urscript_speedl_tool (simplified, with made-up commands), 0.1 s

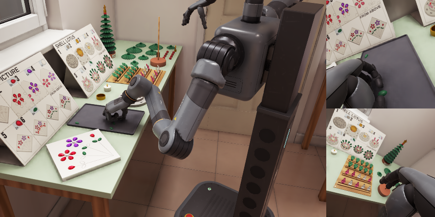R 170 359 1471, 0 100 -1, -83 0 55, 96, tips 17 -13 122, 29 106 123, 6 107 125, -18 107 121. L -192 692 1074, -4 99 14, 99 1 17, 6, tips 17 -31 107, 25 -62 109, 6 -44 74, -13 -41 66. Camera 1455, 1 50 86, 100 -3 0

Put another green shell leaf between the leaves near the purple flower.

right: speedl(in_tool([0.000, 0.000, 0.000, 0.00, 0.00, 0.00]), a=5)
right: rq_move(0)
right: set_thumb([0.000, 0.000, 0.000])
right: set_index([0.000, 0.000, 0.000])
right: set_middle([0.000, 0.000, 0.000])
right: set_ring([0.000, 0.000, 0.000])
left: speedl(in_tool([0.000, 0.000, 0.000, 0.00, 0.00, 0.00]), a=5)
left: rq_move(255)
left: set_thumb([0.001, -0.023, -0.004])
left: set_index([0.000, 0.031, -0.005])
left: set_middle([0.000, 0.000, 0.000])
left: set_ring([0.000, 0.000, 0.000])
